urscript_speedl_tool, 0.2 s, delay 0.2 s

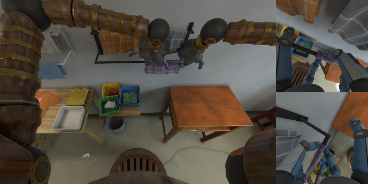R 266 436 540, -1 87 50, -33 47 -82, 13, tips 0 -19 180, 122 0 174, 2 14 182, -127 0 171. L 68 436 538, -1 87 50, 33 -47 82, 14, tips 0 17 180, 121 0 175, -2 -17 180, -127 0 172. Base. Head 0 55. Camera 860, 0 82 58, 100 0 0

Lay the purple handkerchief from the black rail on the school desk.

speedl(in_tool([0.004, -0.003, -0.012, 0.00, 0.00, 0.00]), a=5) # right
rq_move(254) # right
set_thumb([0.000, 0.000, 0.000]) # right
set_index([0.000, 0.000, 0.000]) # right
set_middle([0.000, 0.000, 0.000]) # right
set_ring([0.013, 0.000, 0.010]) # right
speedl(in_tool([-0.001, -0.003, -0.008, 0.00, 0.00, 0.00]), a=5) # left
rq_move(255) # left
set_thumb([0.000, 0.000, 0.000]) # left
set_index([0.000, 0.000, 0.000]) # left
set_middle([0.000, 0.000, 0.000]) # left
set_ring([0.000, 0.000, 0.000]) # left
set_base([0.000, 0.000, 0.00])
set_head([0.00, 0.00])
